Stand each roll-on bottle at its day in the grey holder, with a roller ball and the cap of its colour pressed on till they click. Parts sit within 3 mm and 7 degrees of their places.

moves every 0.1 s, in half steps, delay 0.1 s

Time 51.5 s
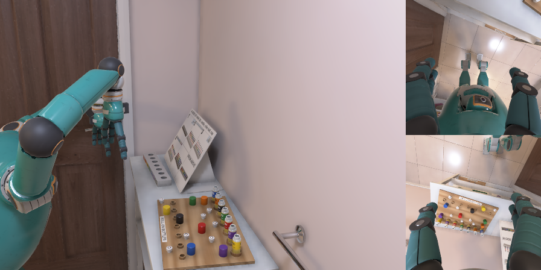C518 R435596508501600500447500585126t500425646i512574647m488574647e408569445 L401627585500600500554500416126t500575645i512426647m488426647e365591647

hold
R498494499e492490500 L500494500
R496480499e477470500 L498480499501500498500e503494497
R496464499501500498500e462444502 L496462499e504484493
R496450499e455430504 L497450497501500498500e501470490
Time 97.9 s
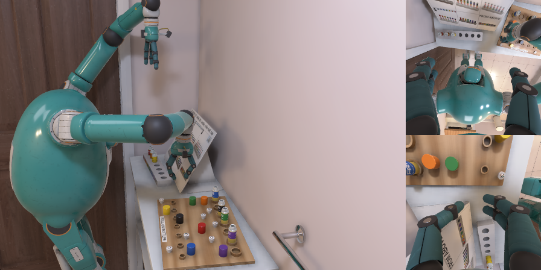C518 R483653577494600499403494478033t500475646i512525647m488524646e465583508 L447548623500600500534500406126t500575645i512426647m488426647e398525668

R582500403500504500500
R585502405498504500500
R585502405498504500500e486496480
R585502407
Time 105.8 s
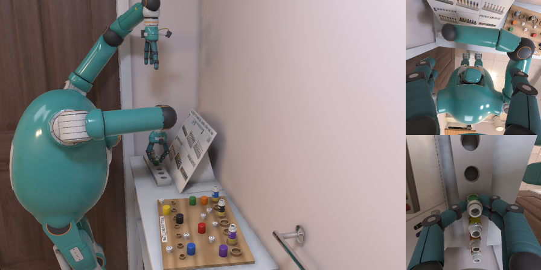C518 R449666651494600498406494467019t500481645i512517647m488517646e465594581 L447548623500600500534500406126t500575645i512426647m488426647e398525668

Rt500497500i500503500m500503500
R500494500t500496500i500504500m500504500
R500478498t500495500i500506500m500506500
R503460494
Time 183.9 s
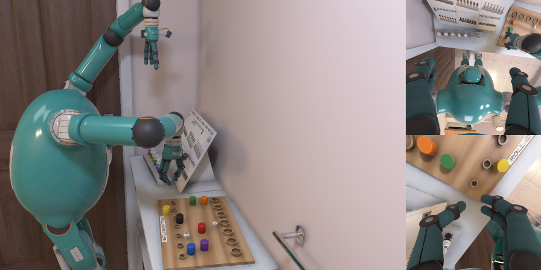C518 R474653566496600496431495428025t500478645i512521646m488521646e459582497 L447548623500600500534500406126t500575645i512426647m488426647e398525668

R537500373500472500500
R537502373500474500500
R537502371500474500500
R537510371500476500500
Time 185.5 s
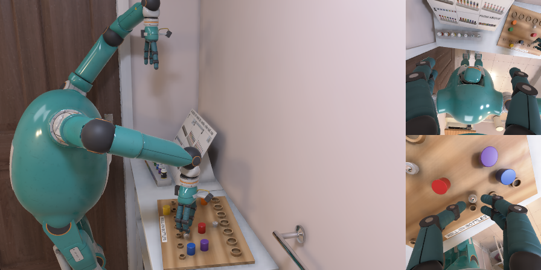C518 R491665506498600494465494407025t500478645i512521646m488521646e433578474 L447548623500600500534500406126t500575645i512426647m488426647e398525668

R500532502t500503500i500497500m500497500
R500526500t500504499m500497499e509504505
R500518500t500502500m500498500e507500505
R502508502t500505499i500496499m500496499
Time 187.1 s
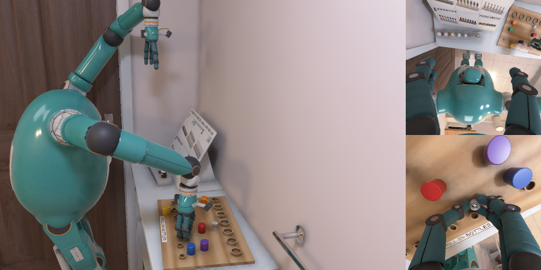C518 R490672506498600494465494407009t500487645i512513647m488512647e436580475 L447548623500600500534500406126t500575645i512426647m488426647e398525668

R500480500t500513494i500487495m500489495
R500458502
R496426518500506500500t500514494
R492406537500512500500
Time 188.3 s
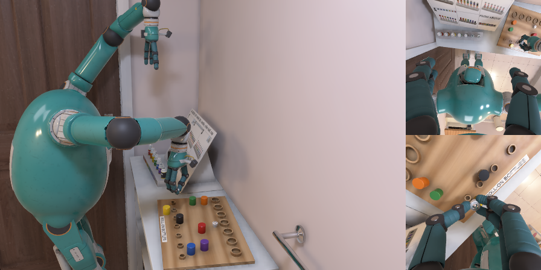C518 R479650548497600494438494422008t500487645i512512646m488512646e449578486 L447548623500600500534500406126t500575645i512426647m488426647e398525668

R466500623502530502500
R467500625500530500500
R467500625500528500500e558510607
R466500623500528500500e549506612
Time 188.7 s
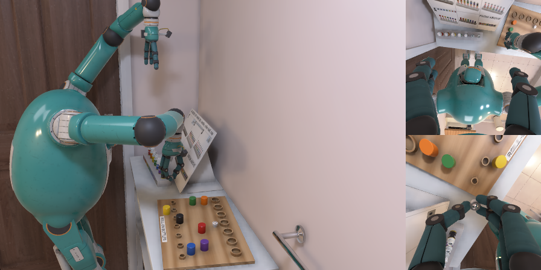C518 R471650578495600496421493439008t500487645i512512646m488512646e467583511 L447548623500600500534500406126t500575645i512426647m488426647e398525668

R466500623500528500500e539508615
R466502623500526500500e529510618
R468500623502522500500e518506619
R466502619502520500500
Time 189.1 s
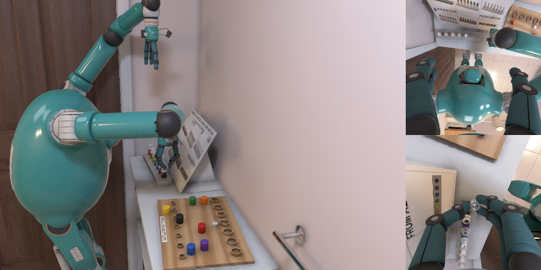C518 R465650602494600496412493453008t500487645i512512646m488512646e472584530 L447548623500600500534500406126t500575645i512426647m488426647e398525668

R470504603500518500500
R478502586500516498500
R485508557502510498500
R490510531
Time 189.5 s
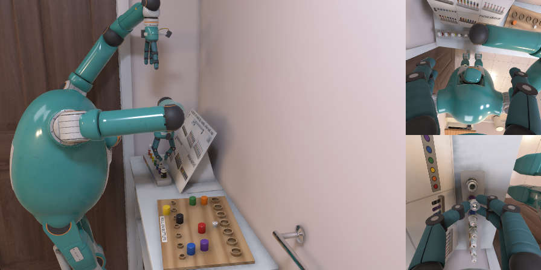C518 R459651625494600497406493466008t500487645i512512646m488512646e473585553 L447548623500600500534500406126t500575645i512426647m488426647e398525668

R496508514
hold
hold
hold
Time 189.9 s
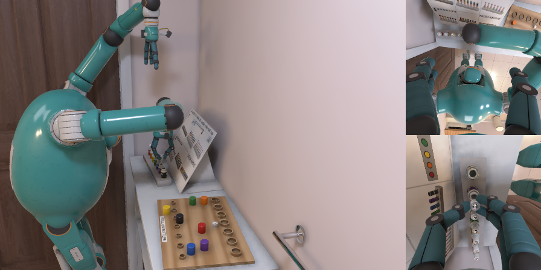C518 R458652629494600498406494467008t500487645i512512646m488512646e472586557 L447548623500600500534500406126t500575645i512426647m488426647e398525668

R500512498
R500524498
R500528500
R500522500
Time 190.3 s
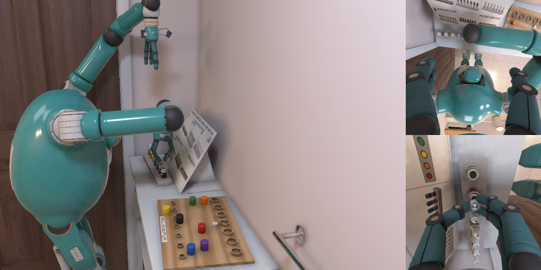C518 R458656629494600498406494467008t500487645i512512646m488512646e472589557 L447548623500600500534500406126t500575645i512426647m488426647e398525668

R500520500
R498518500
R500514500
R500510500
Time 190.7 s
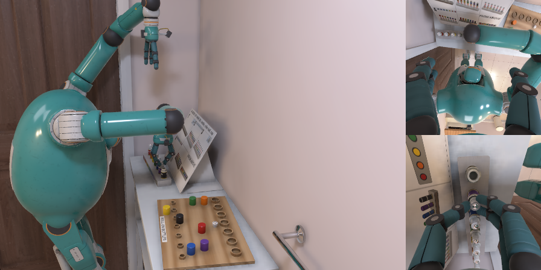C518 R458660629495600498406494467007t500488645i512512646m488512646e473591558 L447548623500600500534500406126t500575645i512426647m488426647e398525668

hold
R500508500
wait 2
R500504500t500513494i500488495m500489496
R500502500t500504499i500496499m500496499
R502500500t500499500i500501500m500501500
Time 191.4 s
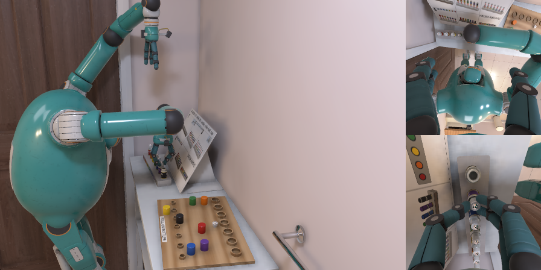C518 R458660629494600498406494467008t500487645i512513646m488512646e472591558 L447548623500600500534500406126t500575645i512426647m488426647e398525668

Rt500498500i500502500m500502500
R500500500t500497500i500503500m500503500
R500496498t500496500i500504500m500504500
R502480496t500493500i500507500m500508500
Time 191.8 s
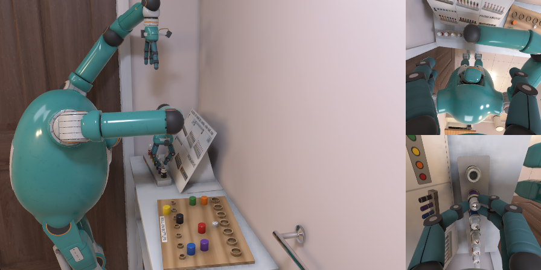C518 R458660629494600498406494467014t500484645i512516647m488515647e473591558 L447548623500600500534500406126t500575645i512426647m488426647e398525668

R508466487t500495500i500505500m500506500
R521468454500506500500
R538478418500514500500
R549488393500520502500
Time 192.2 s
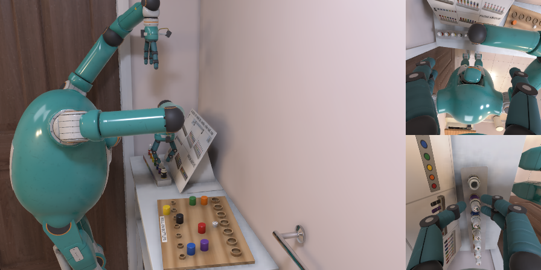C518 R462653619495600498404495472025t500479645i512521647m488521647e474587547 L447548623500600500534500406126t500575645i512426647m488426647e398525668

R552496383500524502500
R554500383500526500500
R554500383500528500500
R556500384498528502500e466484391
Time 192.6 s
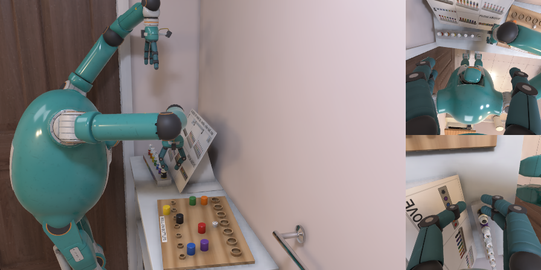C518 R472653597494600500401494488026t500479645i512521647m488521647e472586527 L447548623500600500534500406126t500575645i512426647m488426647e398525668

R558502384498530502500
R561502386498532500500
R565502387500532500500
R571500389500532500500
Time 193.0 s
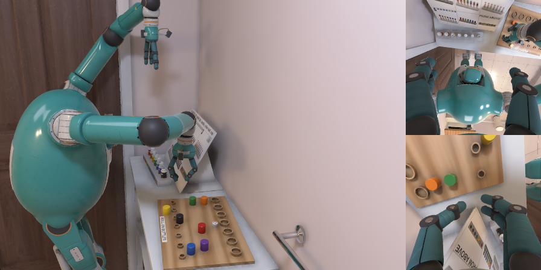C518 R486653569494600501401494513026t500479645i512521647m488521647e461583501 L447548623500600500534500406126t500575645i512426647m488426647e398525668

R573500392498532500500
R573500394498530500500
R573502394500528500500
R573510392500526500500e480496478
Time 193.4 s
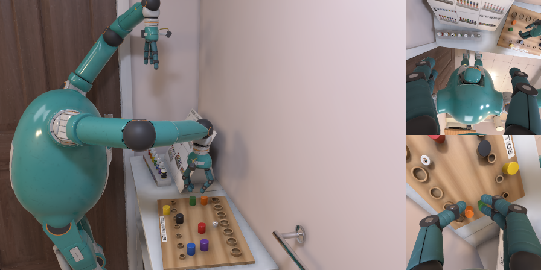C518 R502653545494600503407493535026t500479645i512521647m488521647e455582491 L447548623500600500534500406126t500575645i512426647m488426647e398525668

R570520397498524500500
R560532416498520498500
R543544439500516498500
R524542465500510498500
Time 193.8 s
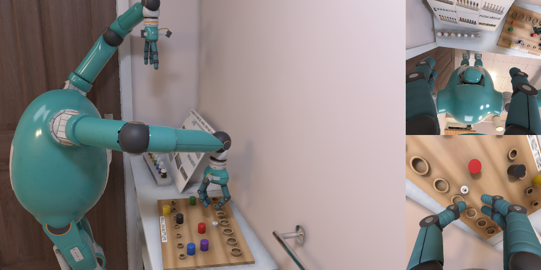C518 R514659526494600504413493549026t500479645i512521647m488521647e454585490 L447548623500600500534500406126t500575645i512426647m488426647e398525668

R510532487
R502518498
hold
hold
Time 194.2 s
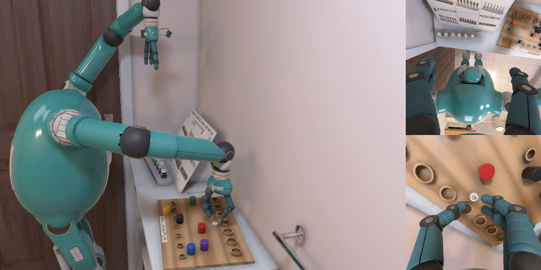C518 R516664524495600504414494551026t500479645i512521647m488521647e454587490 L447548623500600500534500406126t500575645i512426647m488426647e398525668

hold
R498512500
R498524498
R498532498
R500532500t500502500i500497500m500497500
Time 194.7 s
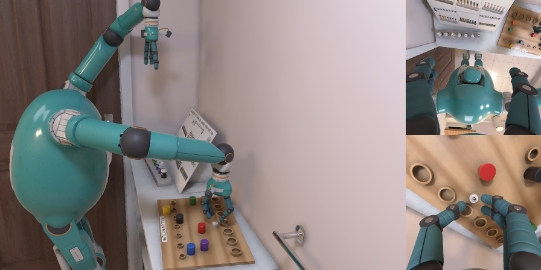C518 R515666524495600503414494551026t500479645i512521647m488521647e455588490 L447548623500600500534500406126t500575645i512426647m488426647e398525668

R500526500t500504499i500496499m500496499
R500518500t500502500i500497500m500497500
R500510500t500505499i500495499m500496499
Rt500499501i500501500m500501500
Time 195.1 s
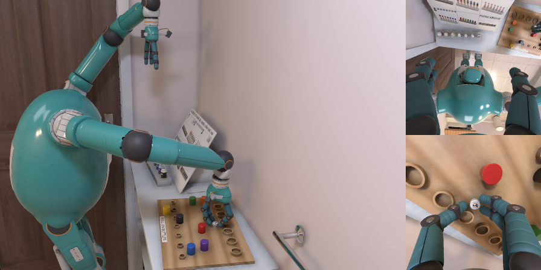C518 R515672524495600503414494551020t500481645i512518646m488518646e455590491 L447548623500600500534500406126t500575645i512426647m488426647e398525668

Rt500499501i500501500m500501500
Rt500502501i500497501m500497501
Rt500504500
Rt500505500i500495500m500495500
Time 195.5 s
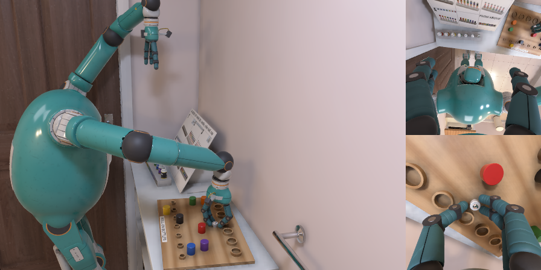C518 R515672524495600503414494551016t500483646i512516647m488516647e455590491 L447548623500600500534500406126t500575645i512426647m488426647e398525668

Rt500505500i500494500m500494500
Rt500499500i500494500m500499500
Rt500507497i500495498m500495498
Rt500514493i500490495m500489495
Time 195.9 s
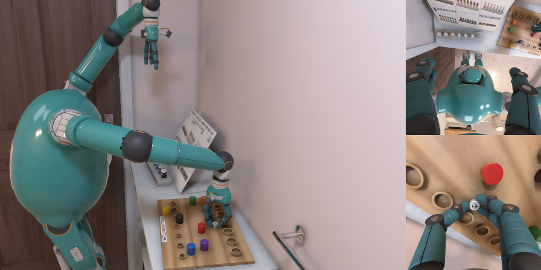C518 R515672524495600503414494551011t500485646i512512648m488513647e455590491 L447548623500600500534500406126t500575645i512426647m488426647e398525668

Rt500518492i500489494m500488495
Rm500488495
R500498500i500489496m500487495
R500482500t500516492i500489495m500486494
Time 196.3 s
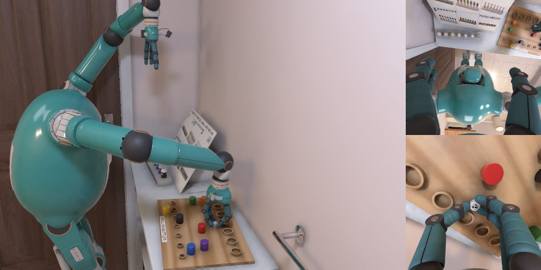C518 R515672524495600503414494551008t500487645i512511646m488513647e455590491 L447548623500600500534500406126t500575645i512426647m488426647e398525668

R500460502i500488495
R492430515500494500500t500517492
R480410530498486502500m500485494
R465418558498480502500t500517492i500488495
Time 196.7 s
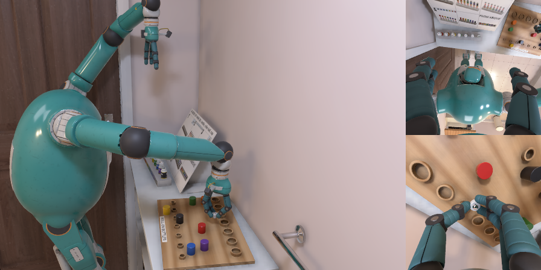C518 R514661526495600503412494548007t500487645i512511646m488513647e454587490 L447548623500600500534500406126t500575645i512426647m488426647e398525668

R450442583500478500500
R440470600500474500500
R437486606500472500500e519490526
R437498608500470502500e528494537
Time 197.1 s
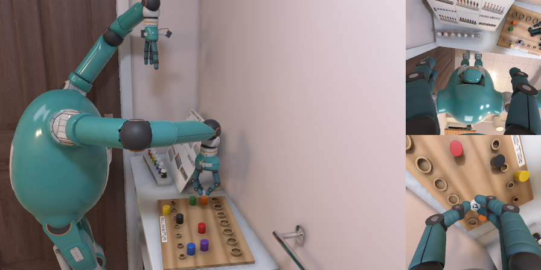C518 R503650545495600501405495532007t500488644i512510646m488513647e454582491 L447548623500600500534500406126t500575645i512426647m488426647e398525668

R437500608502470502500m500484493
R436502605502468502500
R437498606500468500500
R437498606500468500500
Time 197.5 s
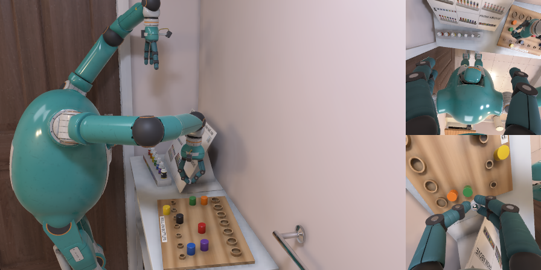C518 R490650568494600500401494509006t500488644i512509646m488513647e461582500 L447548623500600500534500406126t500575645i512426647m488426647e398525668

R437500608500468500500
R437500606502470502500e535504585
R438500606502472502500i500491496m500483492
R437500606500474500500
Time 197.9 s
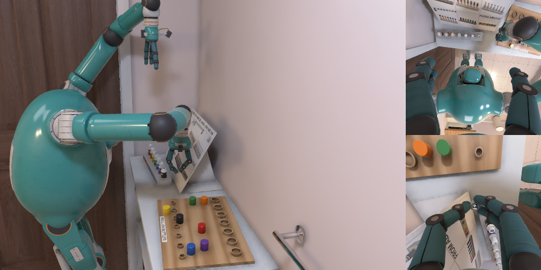C518 R477650591494600499401494486006t500488644i512509645m488513647e469583517 L447548623500600500534500406126t500575645i512426647m488426647e398525668

R440500602500476500500
R448502589502480500500
R458506570502484500500
R473510545500490500500
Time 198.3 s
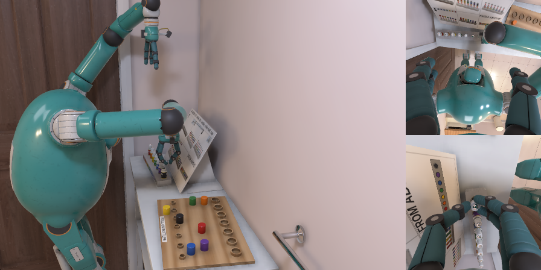C518 R465651612494600498405494470006t500488644i512509645m488513647e473585538 L447548623500600500534500406126t500575645i512426647m488426647e398525668

R485510526
R493506511
hold
R500500500
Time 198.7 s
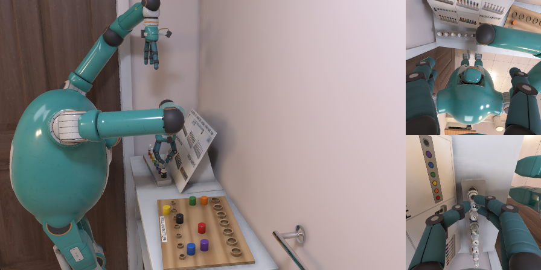C518 R461652617494600497406494467006t500488644i512509645m488513647e473586546 L447548623500600500534500406126t500575645i512426647m488426647e398525668

hold
R500502500
R502512500i500492497
R502524500
R500526500
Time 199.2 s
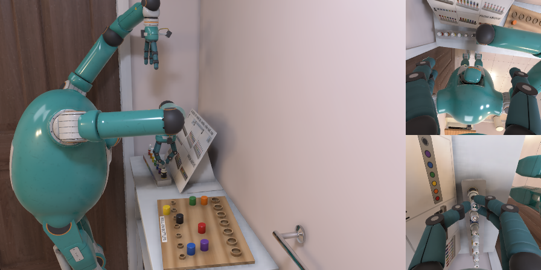C518 R462654617494600497406494467006t500488644i512509646m488513647e473587546 L447548623500600500534500406126t500575645i512426647m488426647e398525668

R500522500
R500520500
R500518500
R500514500
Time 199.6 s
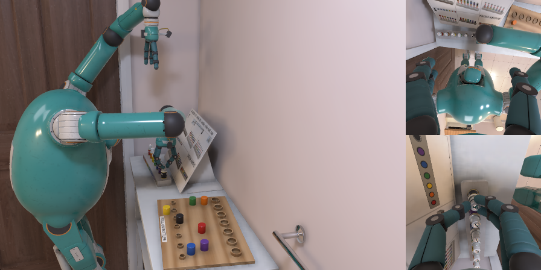C518 R462659617494600497406494467006t500488644i512509645m488513647e474590546 L447548623500600500534500406126t500575645i512426647m488426647e398525668

R500516500
hold
Ri500493499
hold
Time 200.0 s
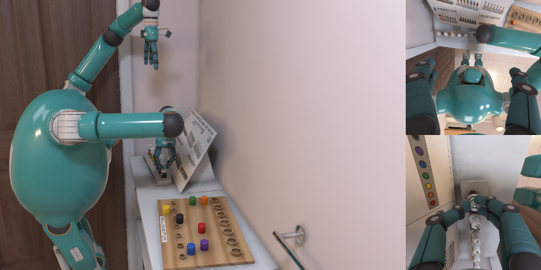C518 R462659617494600497406494467006t500488645i512509644m488513646e474590546 L447548623500600500534500406126t500575645i512426647m488426647e398525668

Rt500517492i500489497m500485494
R500514500502500500500
R500516500
R500520500
